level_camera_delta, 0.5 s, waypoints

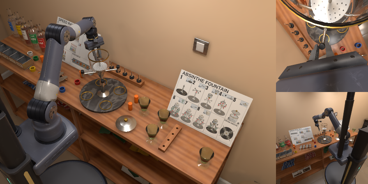R -253 1052 1364, 16 97 -20, -77 0 -63, 23. Base. Camera 1290, 0 71 71, 100 0 0

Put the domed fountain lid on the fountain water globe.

R500500499500500500519 B500500500
